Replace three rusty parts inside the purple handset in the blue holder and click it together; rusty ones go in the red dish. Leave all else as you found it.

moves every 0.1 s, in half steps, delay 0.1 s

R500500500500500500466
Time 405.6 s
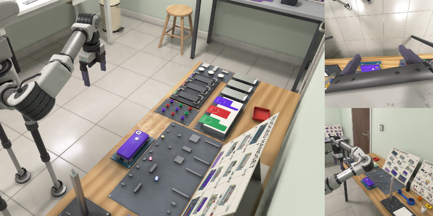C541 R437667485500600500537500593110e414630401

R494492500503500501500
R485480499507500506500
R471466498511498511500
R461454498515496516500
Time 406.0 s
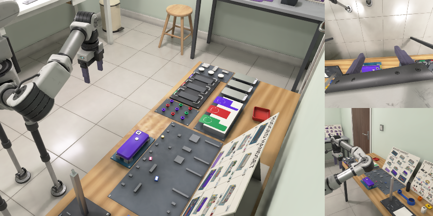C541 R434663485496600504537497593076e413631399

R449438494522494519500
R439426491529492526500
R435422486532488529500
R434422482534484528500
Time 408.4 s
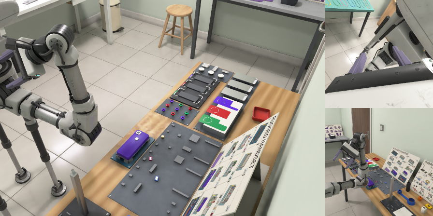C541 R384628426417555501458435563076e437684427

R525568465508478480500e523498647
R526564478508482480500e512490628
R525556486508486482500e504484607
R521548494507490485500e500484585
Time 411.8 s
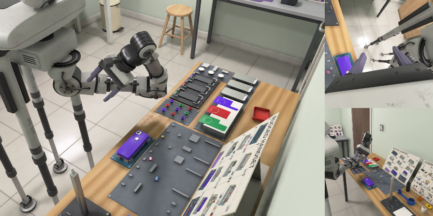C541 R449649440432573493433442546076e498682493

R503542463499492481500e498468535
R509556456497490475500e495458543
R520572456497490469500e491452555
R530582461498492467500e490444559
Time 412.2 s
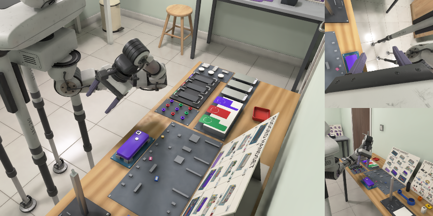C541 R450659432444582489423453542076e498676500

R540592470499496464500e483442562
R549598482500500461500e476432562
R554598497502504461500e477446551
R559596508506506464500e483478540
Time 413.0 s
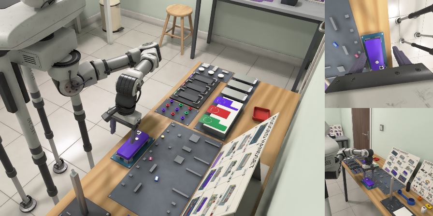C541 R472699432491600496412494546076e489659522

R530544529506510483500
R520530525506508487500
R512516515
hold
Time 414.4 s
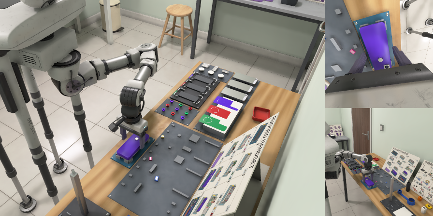C541 R478712437499600501414498550076e487663526

R500510500
R500506500
hold
R500500500
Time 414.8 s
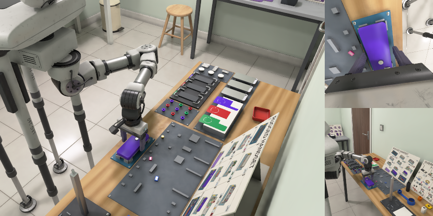C541 R478714437499600501414498550076e487664526

R500498500500500500460
R500500500500500500460
R500500500500500500460
hold
R500500500500500500460
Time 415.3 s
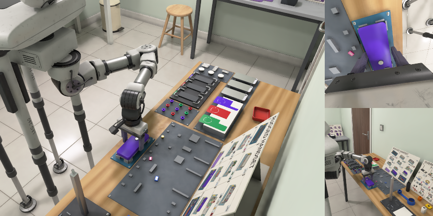C541 R478714437499600501414499550060e487664526

R500500500500500500490
R500500500500500500490
R500500500500500500490
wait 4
R500496500
R500492500
R500488500
R500486500
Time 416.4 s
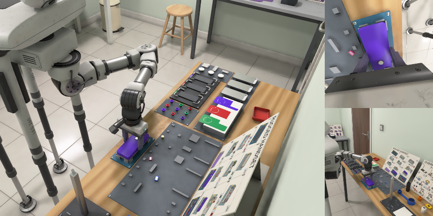C541 R478713437499600501414499550058e487663526

R500480500
R499474498
R491478486
R480484469
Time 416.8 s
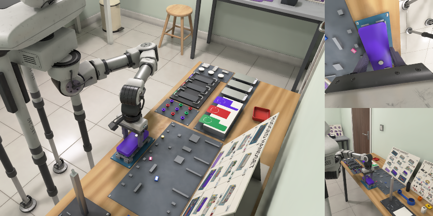C541 R477708436499600501414499550058e488661525

R466488449
R455492431
R447498422
R443504417e534488391
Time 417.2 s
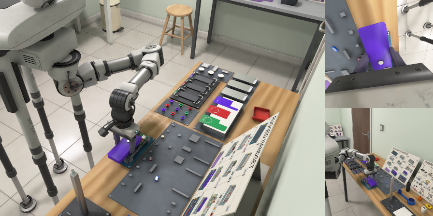C541 R470706425499600501414499550058e493657513

R442512415e528496387
R446518418e521502390
R455522431e511500408
R464528449e504504432
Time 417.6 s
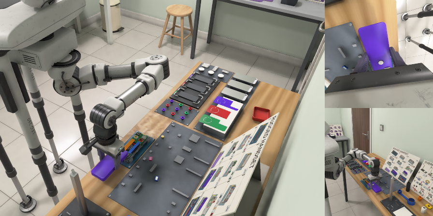C541 R458709407499600502414499550058e499655489

R478528470498500501500e502512461
R488524485
R496514495
hold
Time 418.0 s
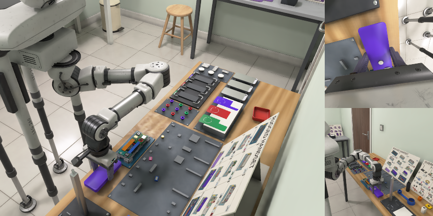C541 R454715401499600501414499550058e500657479

hold
R500506500
R498512501
R498514501
R500514500
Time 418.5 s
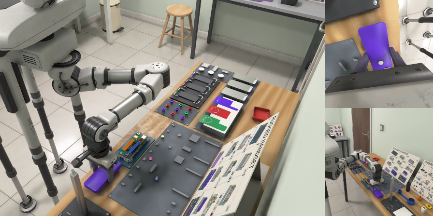C541 R454716401499600501414499550058e500658479

R500510500
R500508500
hold
R500502500500500500510
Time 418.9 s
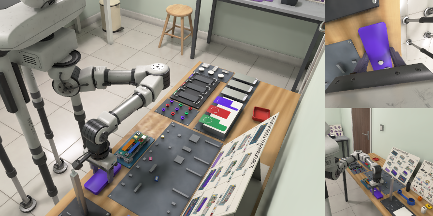C541 R454718401499600501414499550058e500659479

R500500500500500500508
hold
hold
hold
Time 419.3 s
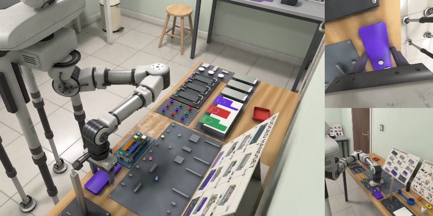C541 R454719401499600501414499550066e500659479

hold
R500494500
R500484500
R500476500
R501474502
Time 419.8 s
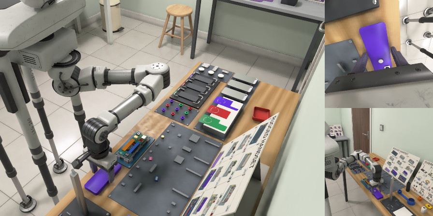C541 R454716401499600501414499550066e500658479

R508476510
R515476524500500500460
R525478544500500500460
R533480560500500500460
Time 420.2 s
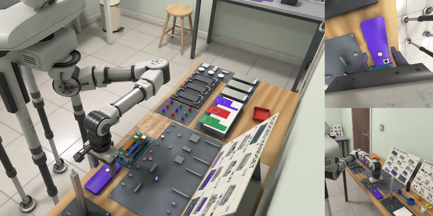C541 R456711405499600501414499550066e500656482

R543484574
R547488581502500499461
R548494582
R546498577
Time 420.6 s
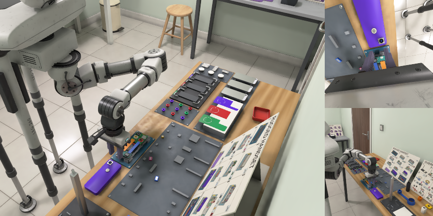C541 R466708423499600501414499550026e495657508

R538504567e469524582
R530508553e473520564
R520510535e480514544
R511512519
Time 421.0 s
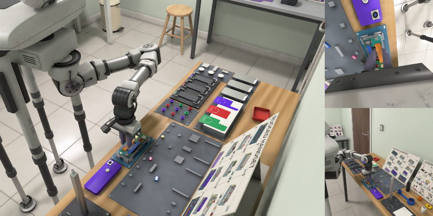C541 R473709434499600501414499550019e490660521

R505508509
hold
hold
hold
R499504498
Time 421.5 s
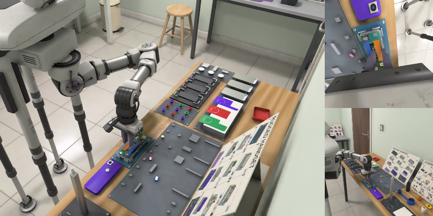C541 R473710436499600501414498550019e489661524

R499508498
R498510501
R498508501
R500506500498498501500
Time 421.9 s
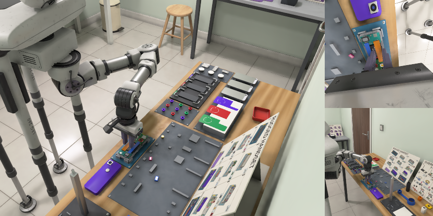C541 R473711436499600501414499550019e489662524

R500504500
R500502500
hold
R500500500500500500481
R500500500
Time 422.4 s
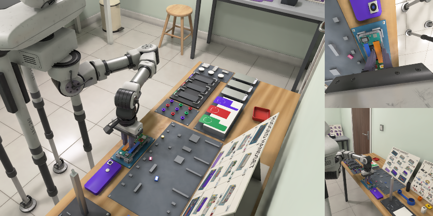C541 R473712436499600501413499550019e488663524

hold
hold
hold
hold
hold
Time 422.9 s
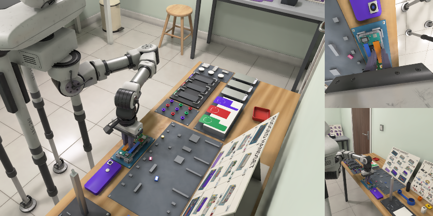C541 R473712436499600501413499550015e488663524

hold
R500496500
R500492500
R500492500
R500496500
R500496500
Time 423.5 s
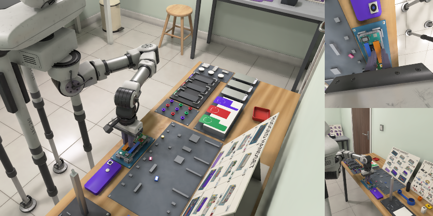C541 R473711436499600500413499550015e488662524

R500496500
R500492500
R503486497
R515484488
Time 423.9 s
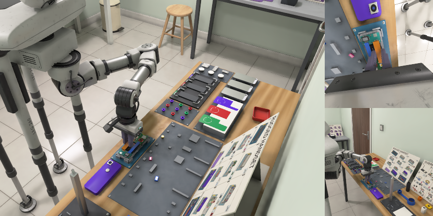C541 R473710436499600500413499550015e488661524

R529488474
R547492455
R563498440499502498500
R575506431
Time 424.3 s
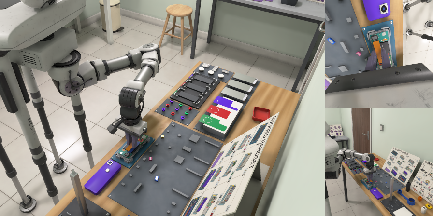C541 R479707430498600501413498550015e491660519

R577514431
R567522439
R552526451
R533528468
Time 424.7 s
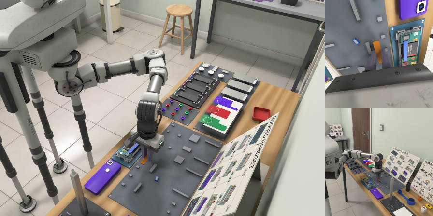C541 R494710416499600501414498550015e496660506

R516524485
R507514495
hold
R500502500
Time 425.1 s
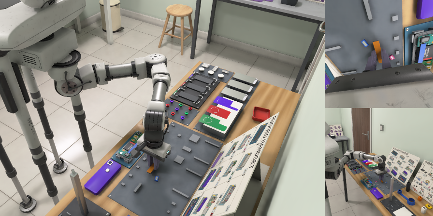C541 R499715412499600500414499550015e497662502

hold
hold
hold
R497502499
R496506500501500502500
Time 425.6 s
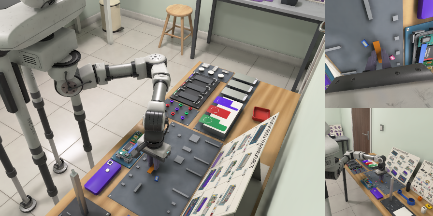C541 R499715412499600500414499550015e497662502

R497508499
R500508500
hold
R500504500
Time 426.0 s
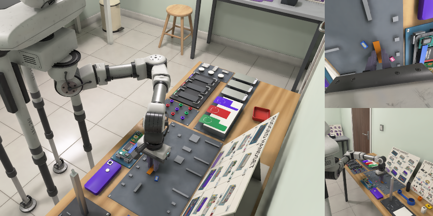C541 R498717412498600501414498550015e498663502

hold
R500502500500500500510
R500500500500500500505
hold
hold
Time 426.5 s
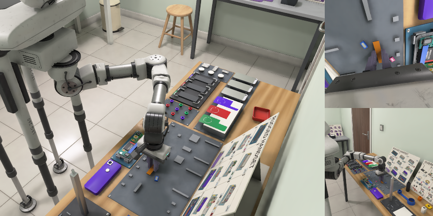C541 R498717412499600501414498550020e498663502

hold
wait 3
R500490500
R498480501
R492474507
